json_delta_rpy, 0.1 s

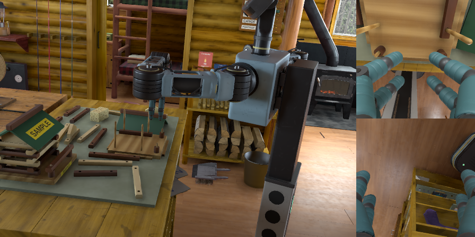R 232 -648 134, 0 0 -100, -59 81 0, 112, tips 19 -66 131, 19 66 131, -19 66 131, -19 -66 131. L 405 108 154, 0 -1 -100, 38 -92 0, 32, tips 19 24 131, 19 -24 131, -19 -23 131, -19 24 131. Base. Camera -209 1324 629, 37 -87 -34, -91 -42 8

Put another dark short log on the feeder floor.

{"left": {"position": {"x": 4.5, "y": 22.5, "z": 4.2}, "rotation": {"roll": -0.1, "pitch": 0.0, "yaw": 0.7}}}
